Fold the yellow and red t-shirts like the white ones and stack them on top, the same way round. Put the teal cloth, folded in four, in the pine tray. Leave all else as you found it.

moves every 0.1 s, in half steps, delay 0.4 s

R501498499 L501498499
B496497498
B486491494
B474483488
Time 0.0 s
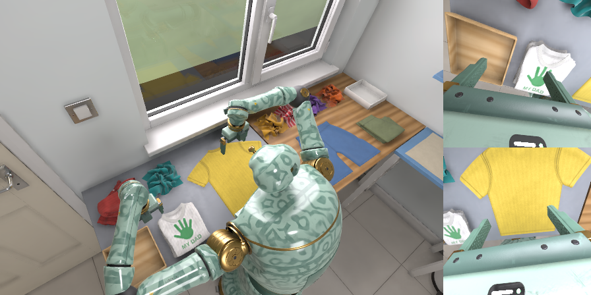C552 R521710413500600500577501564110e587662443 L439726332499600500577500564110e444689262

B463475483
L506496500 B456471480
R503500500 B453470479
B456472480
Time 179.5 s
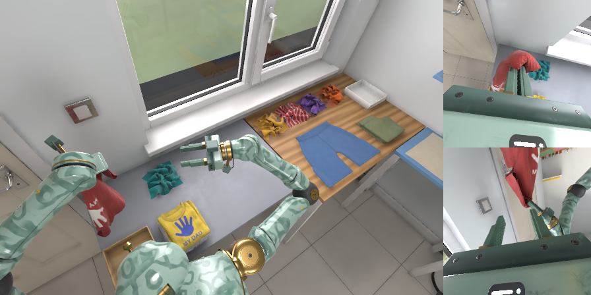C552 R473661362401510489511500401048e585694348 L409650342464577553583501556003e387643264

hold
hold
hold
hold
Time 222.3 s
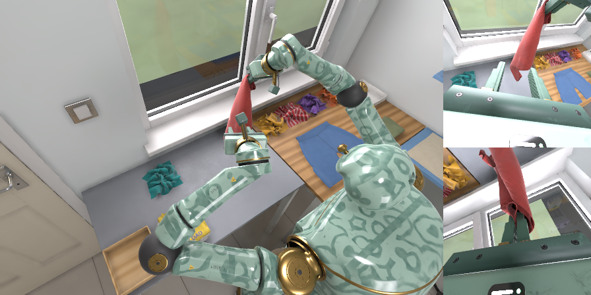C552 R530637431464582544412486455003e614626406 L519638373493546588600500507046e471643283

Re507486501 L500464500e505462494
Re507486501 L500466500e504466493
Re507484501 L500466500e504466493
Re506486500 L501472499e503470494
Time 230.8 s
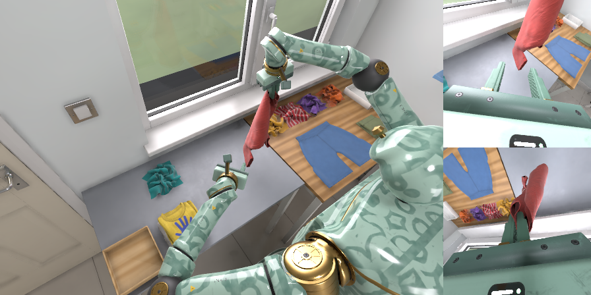C552 R553640417520596519415527455003e612601396 L522686375528547584595500469046e476657263

R520496502515492478500
R517496499502488477500
R515498498492486476500
R515498498486484477500
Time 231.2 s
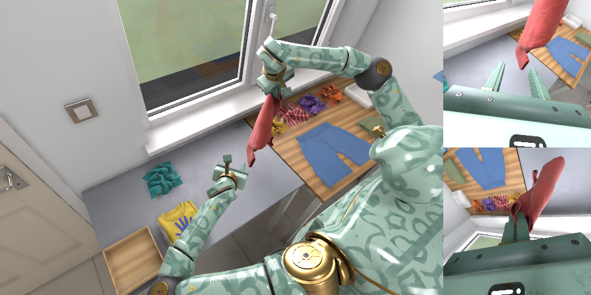C552 R557640418532589532421544457003e611597393 L522686375528547584595500469046e476657263

R517498499485482478500
R518498498485482478500
R517498496485484478500
R515498498486484477500
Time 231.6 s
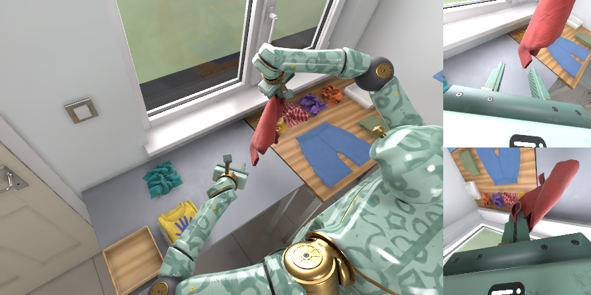C552 R560639419544583535434556450003e608595389 L522686375528547584595500469046e476657263

R514496499486484477500
R514496499485484478500
R513496498485484478500
R513498498486484479500
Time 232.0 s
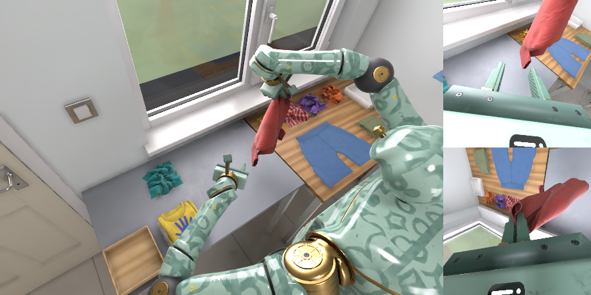C552 R564639418553579532450559437003e606593385 L522686375528547584595500469046e476657263

R513498498488484481500
R511498499488486481500
R511498499488486481500
R508496500489486482500
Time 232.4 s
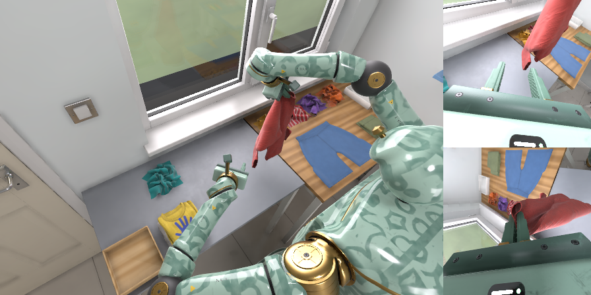C552 R566638418562572531468559426003e602593381 L522686375528547584595500469046e476657263

R508496500489488485500
R508496500491490486500
R508498500491490486500
R506498500492490488500
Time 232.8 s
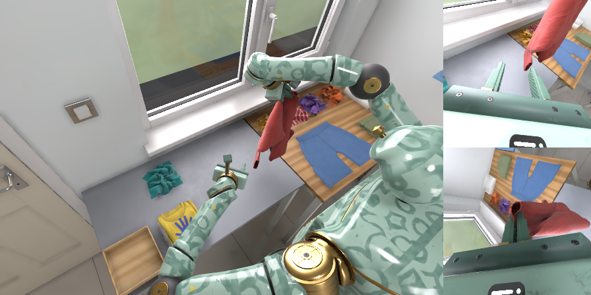C552 R569638418568566532485556418003e600593378 L522686375528547584595500469046e476657263

R506498500494492489500
R504498498494494492500e497504500
R504498498494494492500
hold
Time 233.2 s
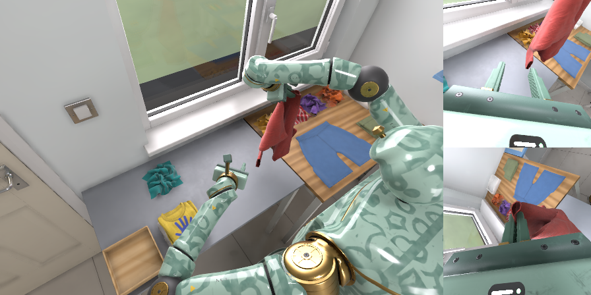C552 R570637419572561533497551414003e598593375 L522686375528547584595500469046e476657263

hold
hold
hold
hold
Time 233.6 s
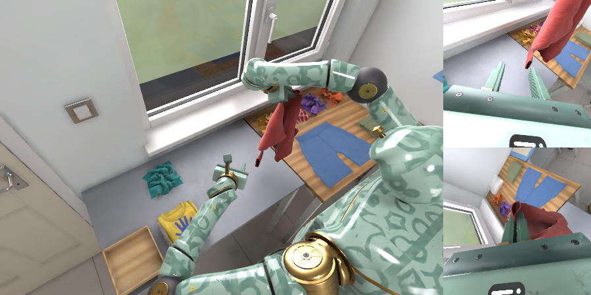C552 R571637418574557534504547412003e597594375 L522686375528547584595500469046e476657263

hold
hold
hold
hold
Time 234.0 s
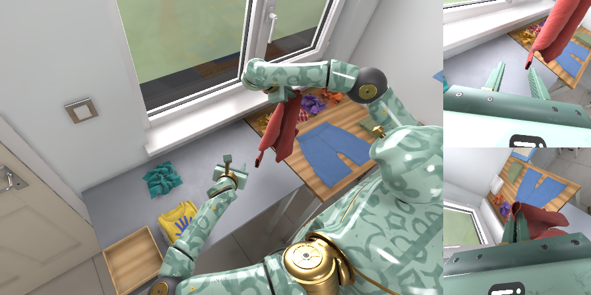C552 R571637418574557534504547412003e597594374 L522686375528547584595500469046e476657263

hold
hold
hold
hold
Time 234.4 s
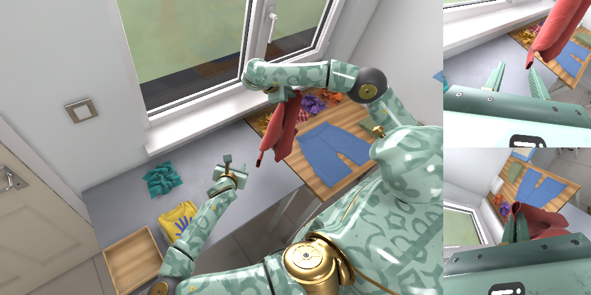C552 R571637418574557534504547412003e597594374 L522686375528547584595500469046e476657263

hold
hold
hold
hold
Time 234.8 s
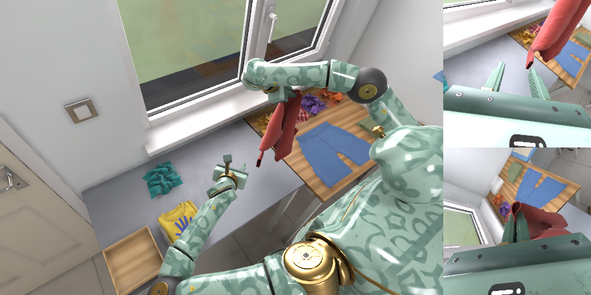C552 R571637418574557534504547412003e597594374 L522686375528547584595500469046e476657263

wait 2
R494502497496502510500
R487504496491506522500
R484504497490508529500
R486504495490508529500
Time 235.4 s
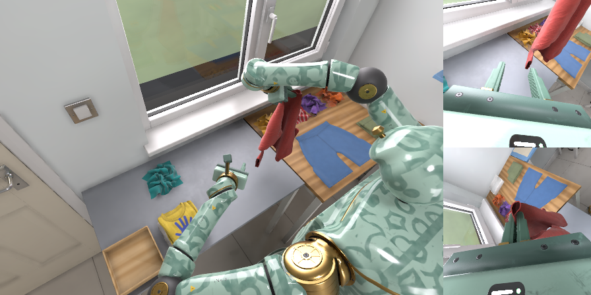C552 R571637418574557534504547412003e597594374 L522686375528547584595500469046e476657263

R486502495490508529500
R484502497489508527500
R484504497489508527500
R484504497491508527500
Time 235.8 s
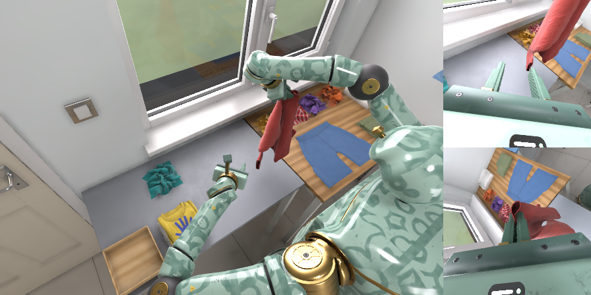C552 R568638418566570528494542409003e599594378 L522686375528547584595500469046e476657263

R486502495491508527500
R484500494491510527500
R484500497494514524500
R484500497498520520500
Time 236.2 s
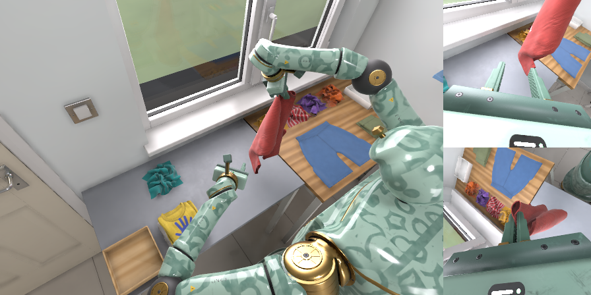C552 R565639417552583519481532407003e604594384 L522686375528547584595500469046e476657263

R484502497498524517500e511518521
R484500497498526517500
R486500498499526518500
R486500498499524518500
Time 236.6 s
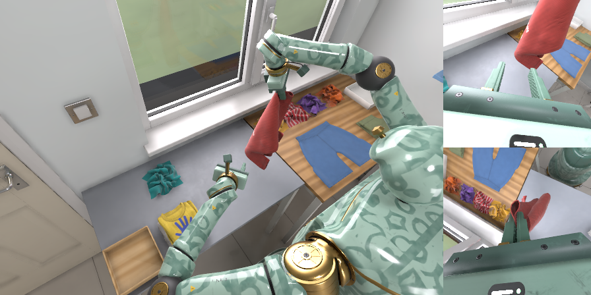C552 R561640416537592510468523408003e609595390 L522686375528547584595500469046e476657263

R484500497499524518500
R484498497499524518500
R486498498499526518500
R489500498499526516500
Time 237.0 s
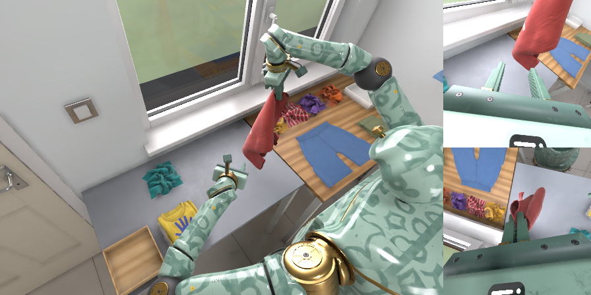C552 R558640416527596504449517415003e611598394 L522686375528547584595500469046e476657263

R490500499501528511500
R490500499502530510500
R492498500502532507500
R494498500503534506500
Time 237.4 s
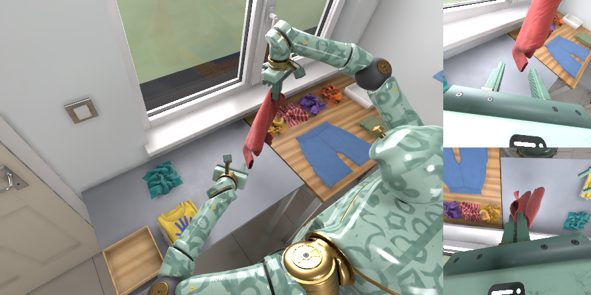C552 R554640415514599499433509426003e615601398 L522686375528547584595500469046e476657263

R494498500504534504500
R493500499503534503500
R493498499502532504500
R494498500503534506500
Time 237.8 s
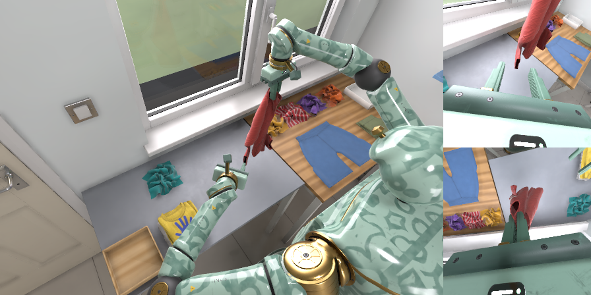C552 R552640415507600498418505443003e616603400 L522686375528547584595500469046e476657263

R496498502503534506500
R494500500502534504500
R494500500503534503500
R494498500501534501500
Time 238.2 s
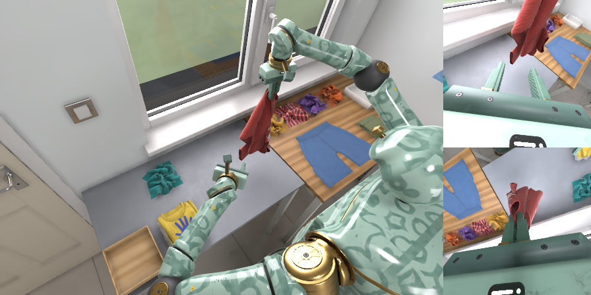C552 R551640415504600498406503465003e617604401 L522686375528547584595500469046e476657263

R497498500499532501500
R497500500497534500500
R497500500496534499500
R496498499494534497500
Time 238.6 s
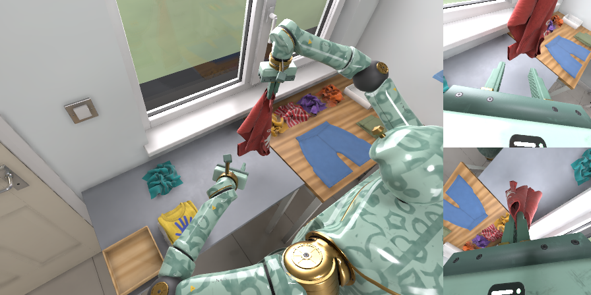C552 R549641416501600500401501489003e617606402 L522686375528547584595500469046e476657263

R496498499494534497500
R496498499496534499500
R497500500496534499500
R497500500494534497500
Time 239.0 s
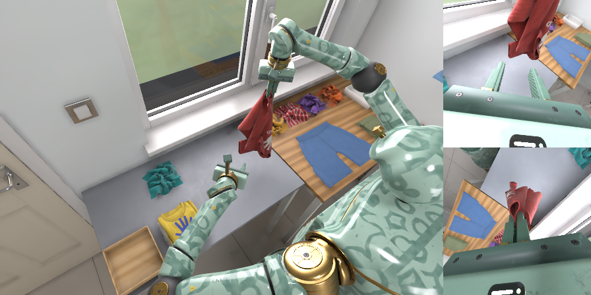C552 R549641416500600497401501514003e616606402 L522686375528547584595500469046e476657263

R497498500494534497500
R494498500496534499500
R496498499492534500500
R496498499487532502500
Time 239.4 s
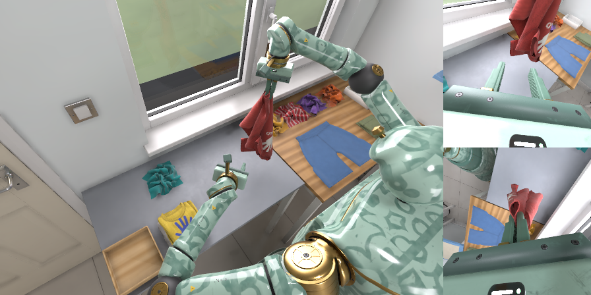C552 R548641416500600493408503538003e614607401 L522686375528547584595500469046e476657263

R494498497485530502500
R493498496483528504500
R493498496482530505500
R493496499482530505500e500524508
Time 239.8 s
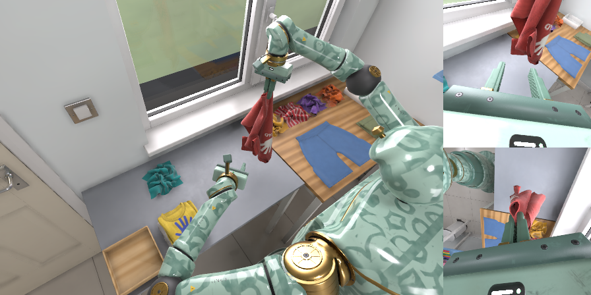C552 R547640416499599488420506559003e612608400 L522686375528547584595500469046e476657263

R493496499482528505500
R493498499482528505500
R493498499482530505500
R493496499480528507500
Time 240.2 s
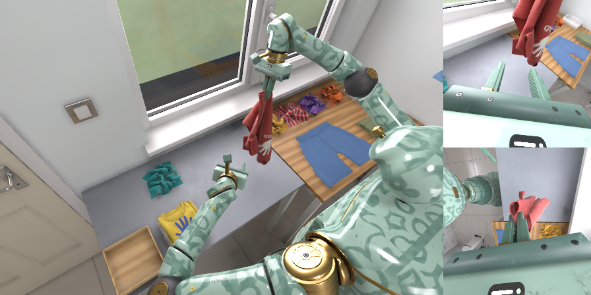C552 R545640415492597476434513574003e612611401 L522686375528547584595500469046e476657263

R493496499479524511500
R493496499477518514500
R493494499477514517500
R492494500475512518500
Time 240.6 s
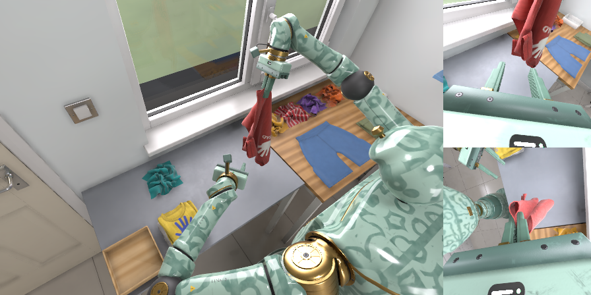C552 R543640415483593466450521584003e613615403 L522686375528547584595500469046e476657263

R493494502474512520500
R493494502474512520500
R493492502474514520500
R493492502475512518500
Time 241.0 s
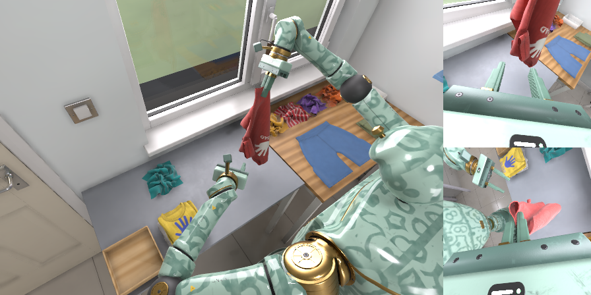C552 R541639415469584455458531585003e616621407 L522686375528547584595500469046e476657263

R496496502485508511500
hold
hold
hold
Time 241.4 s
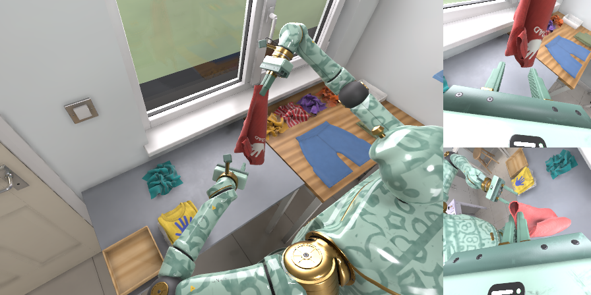C552 R539638415454569444461541582003e619630410 L522686375528547584595500469046e476657263

hold
hold
hold
hold
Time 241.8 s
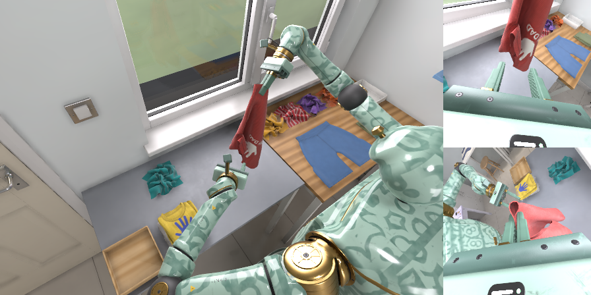C552 R539638415450564442462544581003e620634410 L522686375528547584595500469046e476657263

R501500499
hold
hold
hold
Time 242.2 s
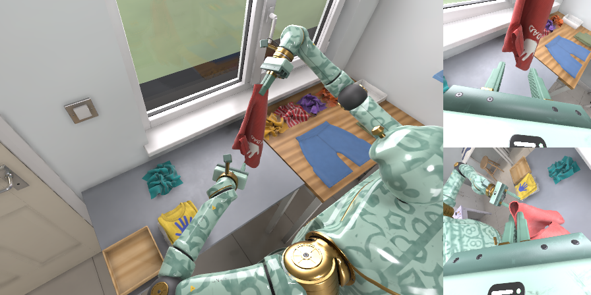C552 R539638416450565442462544581003e620634410 L522686375528547584595500469046e476657263

hold
hold
hold
hold
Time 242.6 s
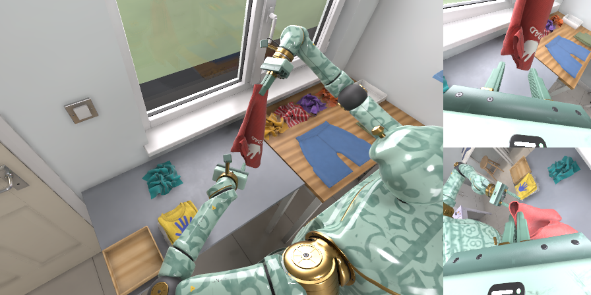C552 R539638416450565442462544581003e620634410 L522686375528547584595500469046e476657263

hold
hold
hold
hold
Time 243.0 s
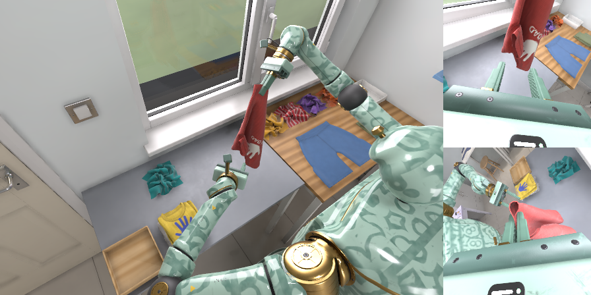C552 R539638416450565442462544581003e620634411 L522686375528547584595500469046e476657263

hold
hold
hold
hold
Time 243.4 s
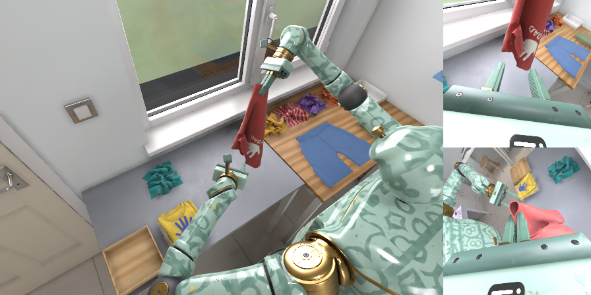C552 R539638416450565442462544581003e620634410 L522686375528547584595500469046e476657263

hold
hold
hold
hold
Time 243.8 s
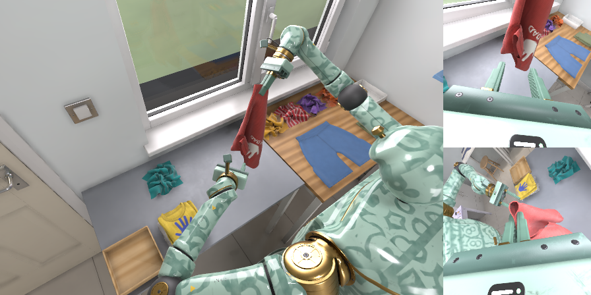C552 R539638416450565442462544581003e620634410 L522686375528547584595500469046e476657263

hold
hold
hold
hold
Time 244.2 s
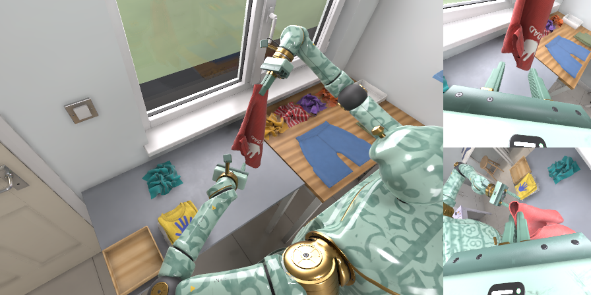C552 R539638416450565442462544581003e620634410 L522686375528547584595500469046e476657263

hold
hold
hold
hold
